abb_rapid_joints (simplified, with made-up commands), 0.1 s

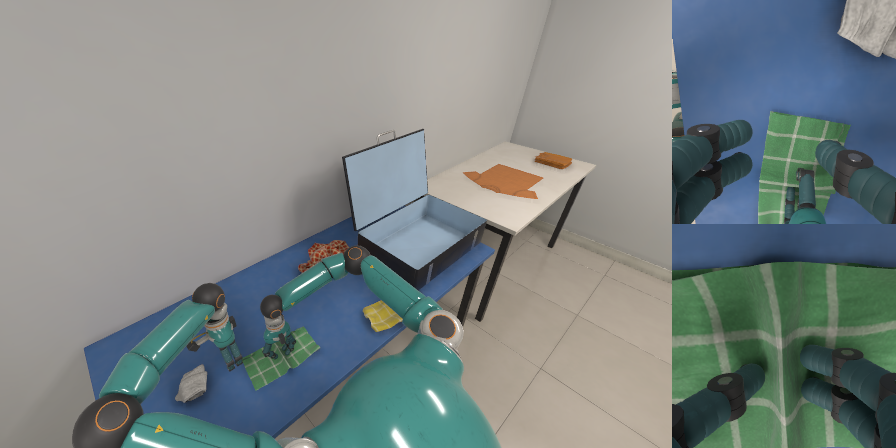R joints 126 33 -96 87 -78 72 -7, 500 33 17, 1 -1 -100, -9 -100 1, 22, tips 0 -21 145, 12 18 146, -12 18 146. L joints 153 78 -109 111 -61 83 56, 464 203 203, 1 -1 -100, 100 0 1, 40, tips 0 29 146, 12 -28 146, -12 -28 146. Torso joints 367. Base. Camera -150 317 1011, 64 -53 -56, -65 -76 -1
T_ROB_R: MoveAbsJ [125.9,33.2,-96.4,87.4,-78.5,71.8,-6.6], v10, fine, tool0;
T_ROB_R: g_MoveTo 22.0;
T_ROB_R: Set_thumb [0.0,-20.8,145.0];
T_ROB_R: Set_index [11.5,18.1,146.3];
T_ROB_R: Set_middle [-11.5,18.4,146.2];
T_ROB_L: MoveAbsJ [152.6,77.6,-108.7,110.9,-61.2,82.5,56.4], v10, fine, tool0;
T_ROB_L: g_MoveTo 39.5;
T_ROB_L: Set_thumb [0.0,28.8,145.6];
T_ROB_L: Set_index [11.5,-27.8,146.4];
T_ROB_L: Set_middle [-11.5,-27.8,146.3];
Set_torso [366.7];
Set_base [0.0,0.0,0.0];

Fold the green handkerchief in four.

T_ROB_R: MoveAbsJ [125.8,33.2,-96.5,87.3,-78.5,71.8,-6.6], v10, fine, tool0;
T_ROB_R: g_MoveTo 14.7;
T_ROB_R: Set_thumb [0.0,-16.8,145.0];
T_ROB_R: Set_index [11.5,14.1,146.3];
T_ROB_R: Set_middle [-11.5,14.4,146.2];
T_ROB_L: MoveAbsJ [152.6,77.5,-108.7,110.9,-61.2,82.5,56.4], v10, fine, tool0;
T_ROB_L: g_MoveTo 39.9;
T_ROB_L: Set_thumb [0.0,29.2,145.3];
T_ROB_L: Set_index [11.5,-27.9,146.4];
T_ROB_L: Set_middle [-11.5,-27.9,146.3];
Set_base [0.2,-0.1,0.0];
